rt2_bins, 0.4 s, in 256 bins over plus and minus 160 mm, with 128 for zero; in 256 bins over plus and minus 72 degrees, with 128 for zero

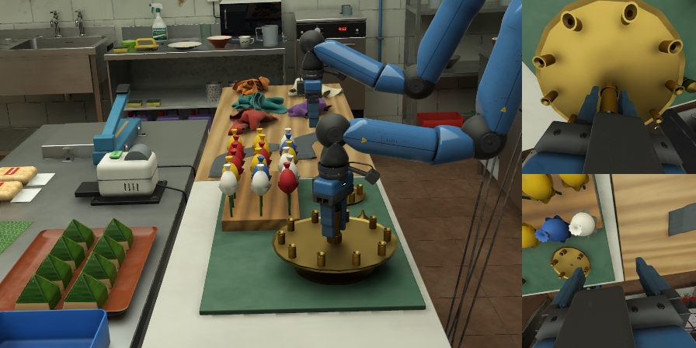R 507 -354 200, 0 0 -100, 0 -100 0, 94. L 493 230 107, 0 0 -100, -57 -82 0, 38. Base. Camera 605 1625 738, 3 -94 -34, -100 -2 -4

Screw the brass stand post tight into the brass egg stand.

0 128 128 128 128 128 128 0 128 128 128 128 128 219 153 128 128 128
